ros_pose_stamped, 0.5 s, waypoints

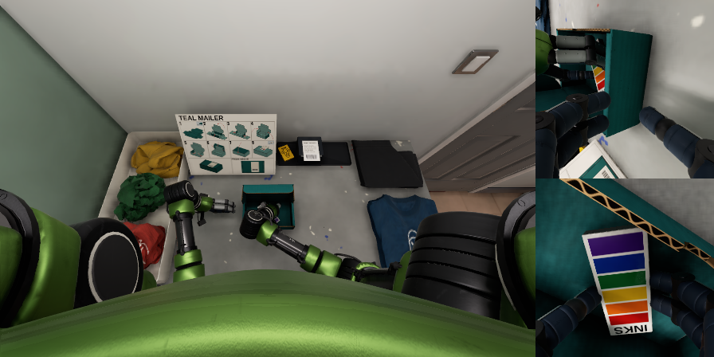R 333 -2 24, 24 1 -97, -57 81 -13, 40, tips 0 -29 145, 12 27 144, -12 29 146. L 333 162 83, 1 -79 -62, 0 62 -79, 26, tips 0 22 146, 12 -21 147, -12 -21 146. Base. Head 0 65. Camera 91 1 903, 43 0 -90, 0 -100 0
right_pose: {position: {x: 0.3327, y: -0.0017, z: 0.0235}, orientation: {x: -0.308, y: 0.944, z: -0.031, w: 0.115}}
right_gripper: {position: 0.0399}
right_thumb: {thumb_x: 0.0000, thumb_y: -0.0287, thumb_z: 0.1450}
right_index: {index_x: 0.0115, index_y: 0.0274, index_z: 0.1445}
right_middle: {middle_x: -0.0115, middle_y: 0.0293, middle_z: 0.1459}
left_pose: {position: {x: 0.3335, y: 0.1620, z: 0.0832}, orientation: {x: -0.003, y: 0.900, z: -0.436, w: 0.004}}
left_gripper: {position: 0.0257}
left_thumb: {thumb_x: 0.0000, thumb_y: 0.0219, thumb_z: 0.1457}
left_index: {index_x: 0.0115, index_y: -0.0208, index_z: 0.1466}
left_middle: {middle_x: -0.0115, middle_y: -0.0210, middle_z: 0.1465}
base: {forward: 0.0000, left: 0.0000, turn_left: 0.000}
head: {pan: 0.002, tilt: 1.131}

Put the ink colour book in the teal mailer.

right_pose: {position: {x: 0.3335, y: -0.0026, z: 0.0311}, orientation: {x: -0.308, y: 0.943, z: -0.035, w: 0.117}}
right_gripper: {position: 0.0437}
right_thumb: {thumb_x: 0.0000, thumb_y: -0.0314, thumb_z: 0.1451}
right_index: {index_x: 0.0115, index_y: 0.0296, index_z: 0.1448}
right_middle: {middle_x: -0.0115, middle_y: 0.0319, middle_z: 0.1459}
left_pose: {position: {x: 0.3346, y: 0.1616, z: 0.0831}, orientation: {x: -0.004, y: 0.900, z: -0.436, w: 0.003}}
left_gripper: {position: 0.0262}
left_thumb: {thumb_x: 0.0000, thumb_y: 0.0225, thumb_z: 0.1455}
left_index: {index_x: 0.0115, index_y: -0.0209, index_z: 0.1466}
left_middle: {middle_x: -0.0115, middle_y: -0.0211, middle_z: 0.1464}
base: {forward: 0.0004, left: 0.0002, turn_left: 0.000}
head: {pan: 0.001, tilt: 1.128}
